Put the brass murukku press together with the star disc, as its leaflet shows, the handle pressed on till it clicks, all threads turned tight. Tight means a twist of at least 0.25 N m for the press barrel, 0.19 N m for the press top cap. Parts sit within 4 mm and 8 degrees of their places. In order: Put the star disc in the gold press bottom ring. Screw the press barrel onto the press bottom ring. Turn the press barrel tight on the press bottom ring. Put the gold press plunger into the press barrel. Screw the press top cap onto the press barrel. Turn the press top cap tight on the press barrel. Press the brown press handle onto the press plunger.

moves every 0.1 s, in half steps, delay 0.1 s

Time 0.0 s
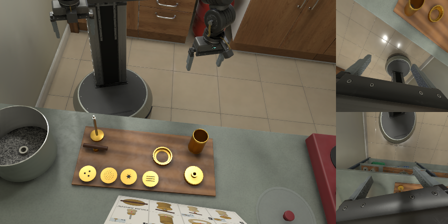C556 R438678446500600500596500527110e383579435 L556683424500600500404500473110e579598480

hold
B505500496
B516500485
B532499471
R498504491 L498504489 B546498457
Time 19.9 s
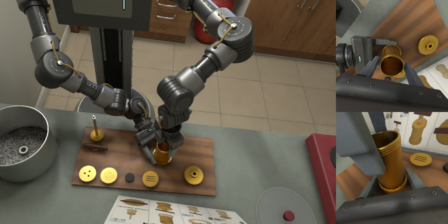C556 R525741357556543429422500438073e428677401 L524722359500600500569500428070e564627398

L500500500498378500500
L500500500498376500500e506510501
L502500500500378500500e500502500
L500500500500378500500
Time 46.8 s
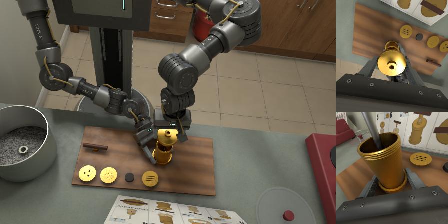C556 R526741358556543429422500438073e421706419 L524703359500600500400500496074e564614401

L498526500
L498526501
L500524502
L500514502
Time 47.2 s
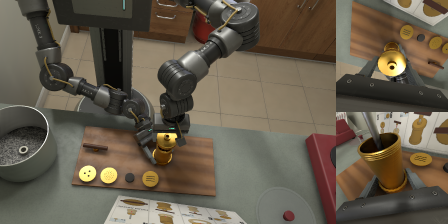C556 R526741358556543429422500438073e421706419 L524708359500600500400500496074e564618400

hold
hold
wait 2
L500498502
L501502504
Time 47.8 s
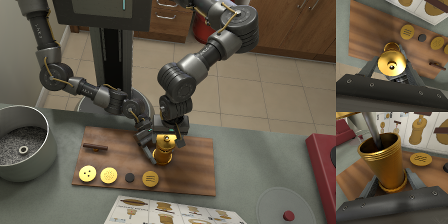C556 R526741358556543429422500438073e421706419 L524710359500600500400500496074e564618400

L501506504
L500510502
L498510500
L498512500
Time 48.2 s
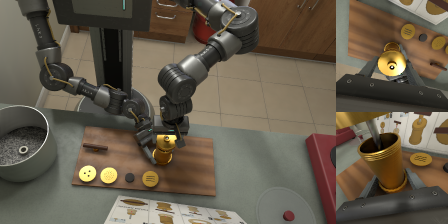C556 R526741358556543429422500438073e421706419 L524711359500600500400500496074e564620400

L500512500
L500512502
L500510502
L500510502
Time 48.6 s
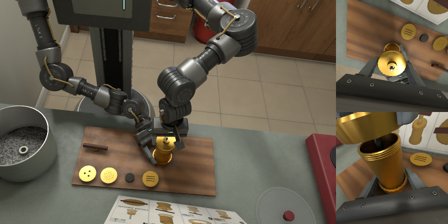C556 R526741358556543429422500438073e421706419 L524714359500600500400500496074e564621399

L500510502
L500512500
L500512500
L500512500
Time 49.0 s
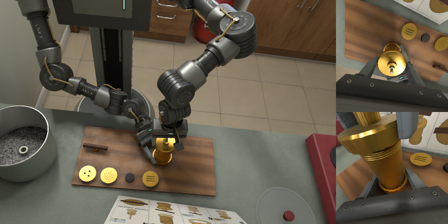C556 R526741358556543429422500438073e421706419 L524717359500600500400500496074e564623399

L500510502
L500508502
L500506502
hold
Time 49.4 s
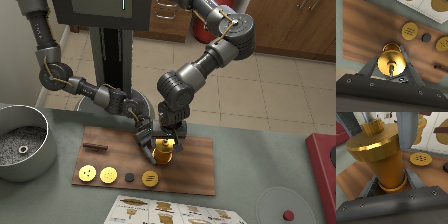C556 R526741358556543429422500438073e421706419 L524718359500600500400500496074e564624399

L500498500
hold
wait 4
L500498500500532500500
L500498500500566500500
